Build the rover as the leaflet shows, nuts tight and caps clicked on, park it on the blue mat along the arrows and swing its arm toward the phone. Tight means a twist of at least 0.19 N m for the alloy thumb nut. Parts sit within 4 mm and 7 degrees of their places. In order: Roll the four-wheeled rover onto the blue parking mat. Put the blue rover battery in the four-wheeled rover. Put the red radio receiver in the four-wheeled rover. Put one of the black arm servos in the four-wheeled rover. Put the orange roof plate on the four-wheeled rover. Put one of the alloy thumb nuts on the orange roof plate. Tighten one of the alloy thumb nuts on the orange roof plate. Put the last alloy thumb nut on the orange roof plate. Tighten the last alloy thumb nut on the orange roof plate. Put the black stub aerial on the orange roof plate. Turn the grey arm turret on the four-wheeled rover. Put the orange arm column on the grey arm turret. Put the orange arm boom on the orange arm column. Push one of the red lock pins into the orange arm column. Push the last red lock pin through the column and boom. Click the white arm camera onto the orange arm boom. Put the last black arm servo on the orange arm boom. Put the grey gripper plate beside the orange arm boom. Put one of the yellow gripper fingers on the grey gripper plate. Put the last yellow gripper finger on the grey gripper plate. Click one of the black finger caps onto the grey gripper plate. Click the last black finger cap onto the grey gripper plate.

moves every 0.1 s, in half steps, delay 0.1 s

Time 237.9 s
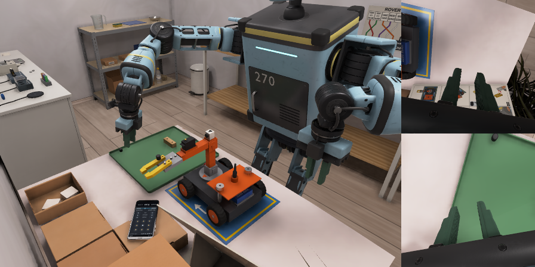C531 R422651486485598511542496590030e457566546 L569620391500600500563501423023e645566381

R435554597501550508500
R442552588501544508500
R453548574501536508500
R468544550501522506500
R482538526502510502500
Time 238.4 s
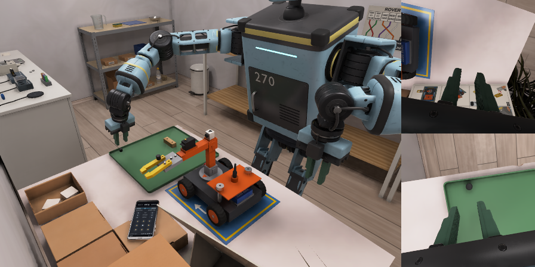C531 R408664508484597517573500568030e456574553 L568620391500600500563500423023e645566381

R493522509
R498508502
hold
hold
R500516502
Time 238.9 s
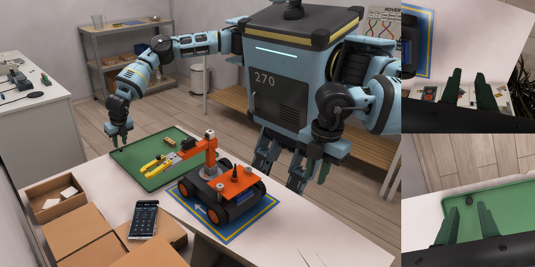C531 R406669511484597519576500565030e457577553 L569620390500600500563500423023e645566381

R499532506
R497540508
R495534507
R497520504
hold
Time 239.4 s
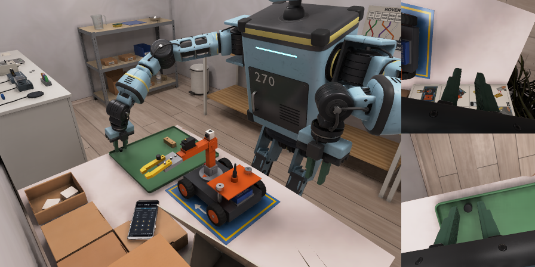C531 R405677513484597519576500565030e457583551 L568620390500600500563500423023e645566381

hold
R500500500500500500470
hold
hold
hold
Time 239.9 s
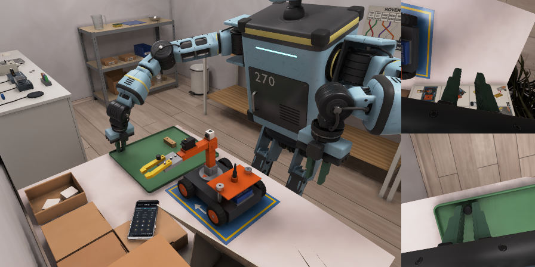C531 R405677513484597519576500565013e457583551 L569620390500600500563500423023e645566381

hold
hold
R500480498
R503460494500498500500
R514448476500490498500
R529446456501480496500
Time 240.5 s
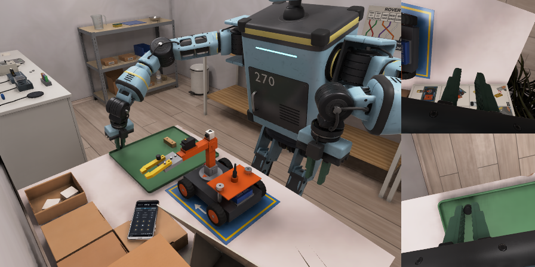C531 R405672512483597518575500566013e457580552 L568620391500600500563500423023e645566381

R545444432499472494500
R555444415499464492500e500462472
R559444406501460492500
R559442404499460492500
R561444406499460492500
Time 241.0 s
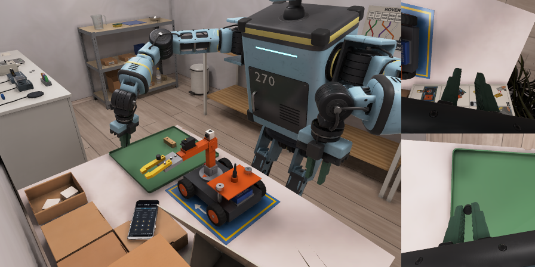C531 R420655488485598512548496588013e457569545 L569620390500600500563500423023e645566381

R561444406499458494500
R561442406499458494500
R561442404499458494500
R559442404499460496500e519474438
R559444404499460496500e524474435
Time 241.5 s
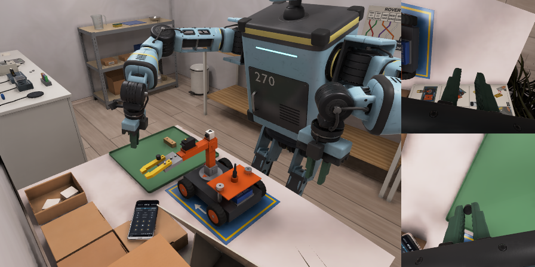C531 R437639463486599506511495599013e461562531 L569620390500600500563500423023e645566381

R561442404499458496500
R561444406496458497500
R559442406496458497500
R559442404498460498500
R561444404498460500500
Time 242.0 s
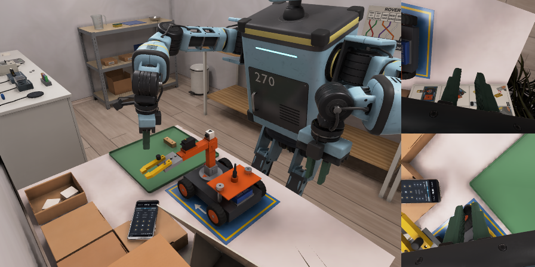C531 R453624437488599500472497596013e470558512 L568620391500600500563500423023e645566381

R559446406498460500500
R553454415496462499500
R545466428496466499500
R531488452498472502500
R518508472498478502500
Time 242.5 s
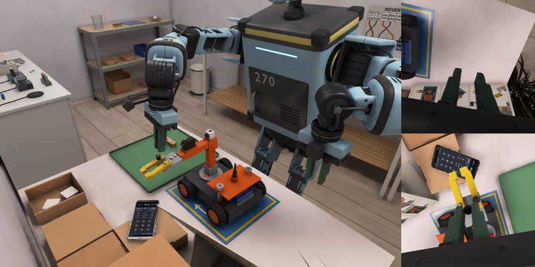C531 R467613416489599494442499582013e484557496 L569620390500600500563500423023e645566381

R506528487498486500500
R503536496498492500500
R502530502
R500518502
R500508500
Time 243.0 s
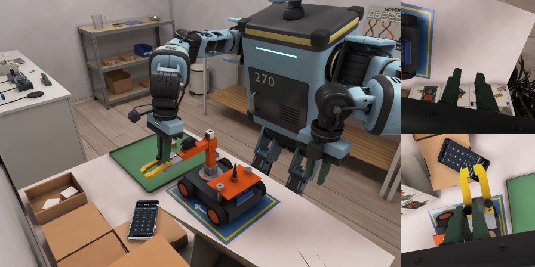C531 R468620415490599492436499577013e484561495 L568620391500600500563500423023e645566381

hold
hold
hold
R500500502
R500502502500500502500
R500506502
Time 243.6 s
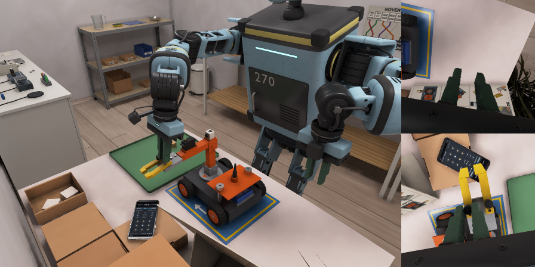C531 R468621415489599492436499577013e484561496 L569620390500600500563500423023e645566381

R502512500
R502516500
R502514500
R500508502
hold
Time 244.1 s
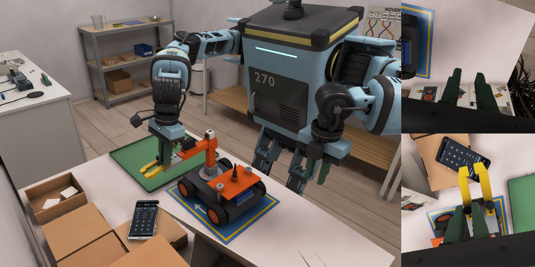C531 R468624415489599492436499577013e483562496 L569620390500600500563500423023e645566381

hold
hold
R502508500
R504516501
R504518503
R503518505
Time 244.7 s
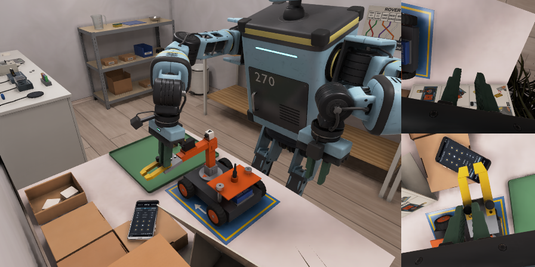C531 R468625415488599491436499577013e483563496 L569620390500600500563500423023e645566381

R503518505
R505516505
hold
R507510505
R505502505
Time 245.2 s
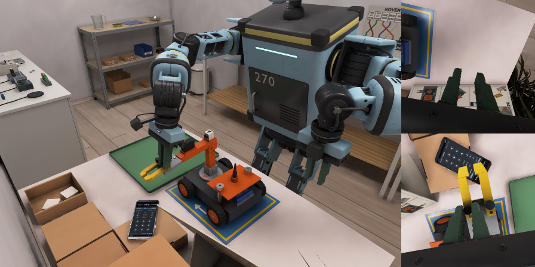C531 R468626415488599491436499577013e483563496 L569620390500600501563500423023e645566381

R506492503
R504486503
R502484500
R500486500
hold
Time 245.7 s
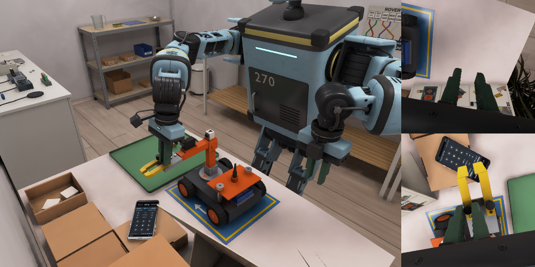C531 R468623415489599492436499577013e483562496 L569620391500600500563500423023e645566381

hold
R498498498
hold
hold
R500504500
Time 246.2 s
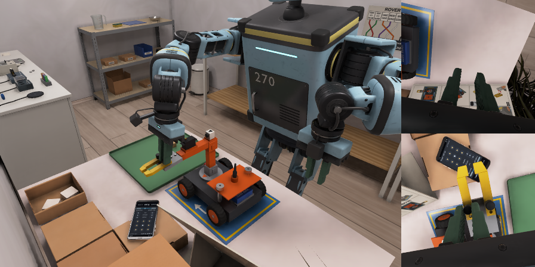C531 R468622415489599492436499577013e483562496 L569620391500600500563500423023e645566381

R500508500500500500510
hold
R500504500
hold
hold
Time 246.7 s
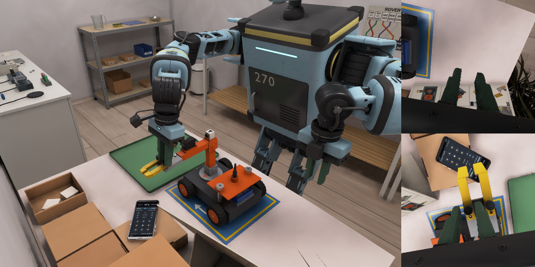C531 R468624415489599492436499577023e483562496 L569620390500600500563500423023e645566381

hold
R502482502
R503462505
R503448505
R503450509502500498537
R501462533
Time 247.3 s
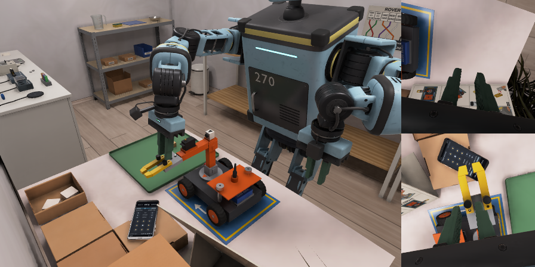C531 R469617416489599492436499577023e483558497 L569620391500600500563500423023e645566381

R497478558503500496500e457466558
R491492588 L500500502
R490504610503500496500
R492510620503500494500
R492512622503500494500
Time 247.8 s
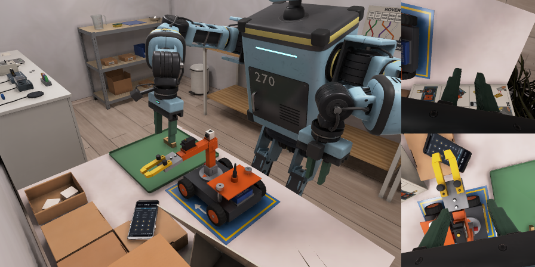C531 R467612437491599494436499577060e468550520 L569620391500600501563501423023e645566381

R492512622505500497500
R492512624505500497500
R492512624505500495500
R492514624e485500615
R492514624503500494500
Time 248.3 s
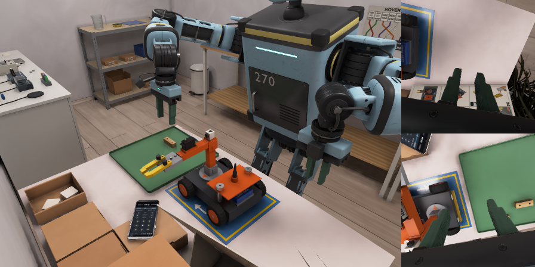C531 R465615470495600496436499577060e459549551 L569620391500600501563501423023e646566381

R492512624503500494500
R492514624505500497500
R490512620505500497500
R491510612
R493510600505500497500
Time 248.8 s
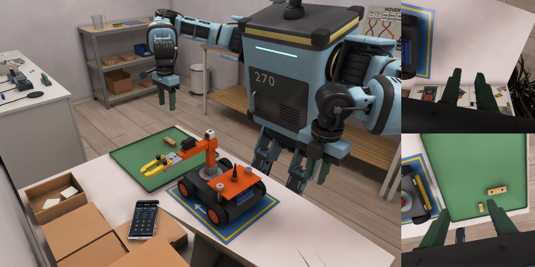C531 R463618502498600498436500577060e462555582 L569620391500600501563501423023e646566381

R495508576
R497506550502500498500
R496502524
R499500508
hold
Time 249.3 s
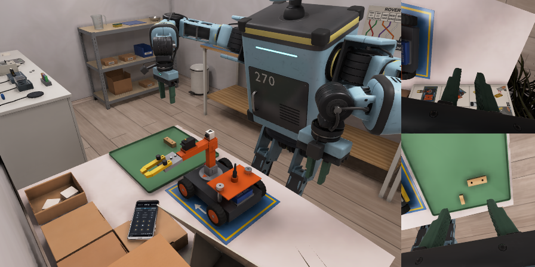C531 R461620517500600500436500577060e466559594 L569620391500600500563500423023e646566381

hold
hold
hold
hold
hold
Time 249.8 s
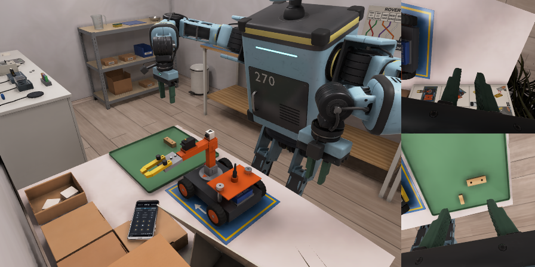C531 R462620517500600500436500577060e466559594 L569620391500600500563500423023e645566381

hold
hold
hold
hold
hold
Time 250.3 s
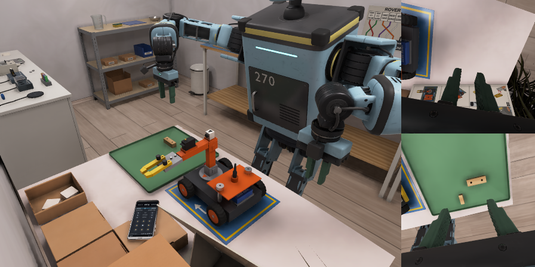C531 R462620517500600500436500577060e466559594 L569620391500600500563500423023e645566381

done
